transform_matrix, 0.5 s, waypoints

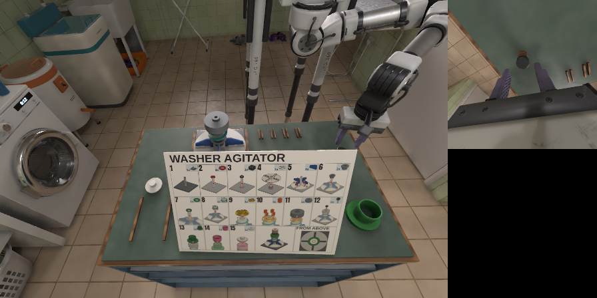R 577 96 111, 0 0 -100, -26 -97 0, 46. Base. Camera 996 -268 627, -62 -5 -78, 0 100 -7
matrix: 0.966 -0.259 -0.005 0.577 -0.259 -0.966 0.001 0.096 -0.005 0.000 -1.000 0.111; gripper: 0.046
base: 0.000 0.000 0.000

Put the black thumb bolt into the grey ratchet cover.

matrix: 0.968 -0.250 0.004 0.577 -0.250 -0.968 -0.001 0.097 0.004 0.000 -1.000 0.067
